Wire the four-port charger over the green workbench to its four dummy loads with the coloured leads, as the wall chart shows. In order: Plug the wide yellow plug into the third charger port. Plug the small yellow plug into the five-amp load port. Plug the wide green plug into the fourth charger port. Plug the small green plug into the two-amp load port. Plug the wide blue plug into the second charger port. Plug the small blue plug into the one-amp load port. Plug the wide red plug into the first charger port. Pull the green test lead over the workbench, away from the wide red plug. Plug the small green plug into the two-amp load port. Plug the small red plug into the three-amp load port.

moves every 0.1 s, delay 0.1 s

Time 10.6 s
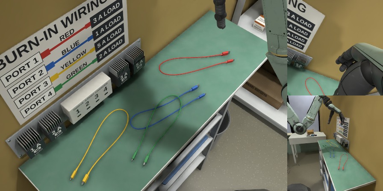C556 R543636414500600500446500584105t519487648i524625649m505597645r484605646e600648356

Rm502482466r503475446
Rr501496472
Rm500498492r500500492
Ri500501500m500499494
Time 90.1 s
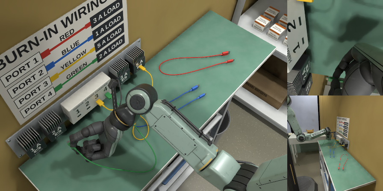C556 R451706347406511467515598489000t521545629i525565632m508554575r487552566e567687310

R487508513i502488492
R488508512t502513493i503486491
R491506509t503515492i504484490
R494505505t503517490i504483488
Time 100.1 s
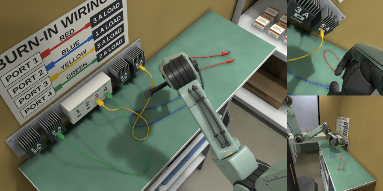C556 R534707404533594507479500598008t522538629i524576630m508553590r487549579e574688310

R516508512505493484500
R516509512504494484500
R516511512503494484500
R516512512503494484500
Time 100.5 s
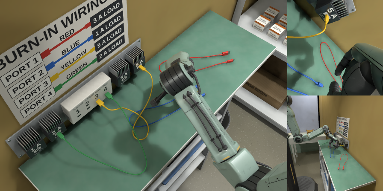C556 R542710410554583518469500595007t522538629i524576630m508553590r487549579e575688309

R515514511503494484500
R514516510503495485500
R510517508502496489500
R506515505501497494500
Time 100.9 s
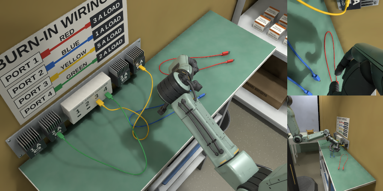C556 R549716416570567525462505592007t522538629i524576630m508553590r487549579e576688308

R503509502
hold
hold
hold
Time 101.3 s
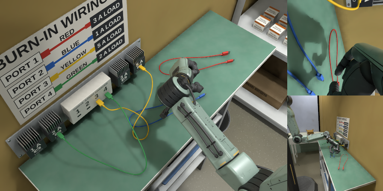C556 R550720417571564527460505592007t522538629i524576630m508553590r487549579e576688307

R501505499
R502510499501499499500
R502514499
R501515499
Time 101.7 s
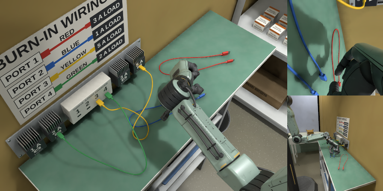C556 R551722416572564528460505591007t522538629i524576630m508553590r487549579e577689306

R500514499
R500511500
R500509500
R500507500
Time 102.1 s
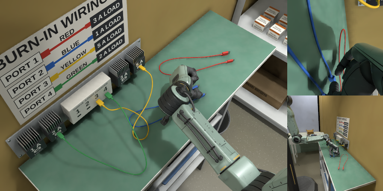C556 R551728416572564528460505591007t522538629i524576630m508553590r487549579e577689306

R500506500
R500505500
hold
R500503499
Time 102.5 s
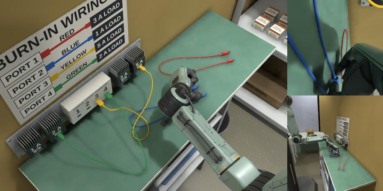C556 R551730416572564529460504591007t522538629i524575630m508553590r487549579e577689306

Ri500500501
hold
Ri500499501
Rt500503500i501496501
R500503499499500500500t500504500i501495500
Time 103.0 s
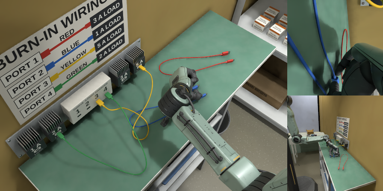C556 R551730416571564529460504591007t522538629i524575630m508553590r487549579e577689306

Rt500504500i501495500
R501504499t500503500i501494500
Rt500503500
Rt500503500i501495500
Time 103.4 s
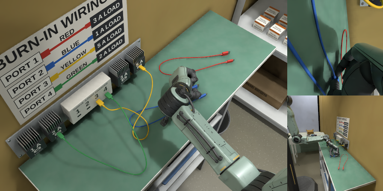C556 R551730417571564529460504591000t522542629i524570631m508553590r487549579e577689306

Rt500503500i501495500
Rt500499499i500499499
Rt500501498i500497498m500500499r500500499
Rt501504497i501495497m500499496r500500496
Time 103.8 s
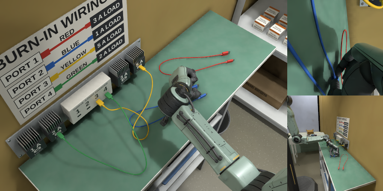C556 R551730417571564529460504591000t522543629i524569631m508553590r487549579e577689306

Rt501505498
R501503498m500500496r500500496
R501499498i501495498m500500496r500500497
R501493498m500500496r500500497
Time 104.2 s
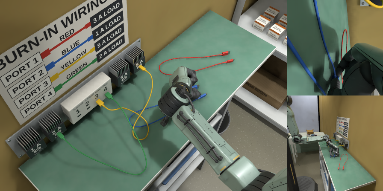C556 R551730416571564528460504591000t523545628i525568630m508552585r487549574e577689306

R501484500t500503499m500500496r500501497
R500479500t500501499i500498499m500500496r500501497
R500480500t500501500
R499484500m500501499r500501499
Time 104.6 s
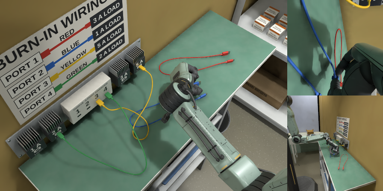C556 R551723416571564528459505591000t523544628i525568630m508552580r487550571e577689306

R500491500m500501501r500501501
Rr500500501
hold
hold
R496490498499498498500t500504498i501496498m500500501r500500501
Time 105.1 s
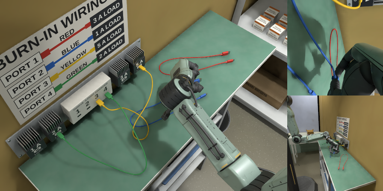C556 R551720416571564528460505591000t523544628i525568630m508553580r487550571e577689306

R492480494498495496500t500508497i501493497m499500500r500500499
R485477489496492493500t501509496i502491496m500500498r500501498
R480478484495489490500t501509495i502490495m500500497r500501497
R477481482494487489500t501511494i502488493m500501497
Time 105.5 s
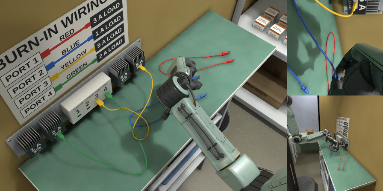C556 R547713414573560532453511588000t522545628i525568630m508553580r487550570e576689306

R477485482494487489500t502513493i502487492r500501498
R477488482494487489500t502516492i503485491m500500498
R477490482495487488500t503518490i504483489m500500499
R476491483495487488500t503519489i504481488
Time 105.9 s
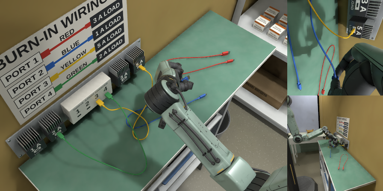C556 R537705406575551543440526575000t522545628i525567630m508554577r487552568e574689305

R476492483495487489500t502517490i503482489
R477493483495487489500t503518489i504482488
R477494483495487489500t503519488i504481487
R477495483496487489500
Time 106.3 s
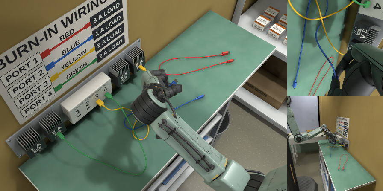C556 R527701399573540555432543559000t522545628i525567631m508554576r487552567e572688304

R477496483497486488500
R478497482496486488500t503518489i504482488m500500499
R478497482496487489500t502516491i503484490
R477497483497487489500
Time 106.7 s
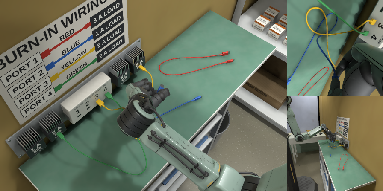C556 R516699391566531568430558541000t522545628i525567631m508554576r487552567e569688303

R477498484497487489500
R477498484497486489500t502511494i501488493m500501499r500501499
R477499483498486489500t501508495i500491494
R478500483498486488500t502511494i501489493r500500499
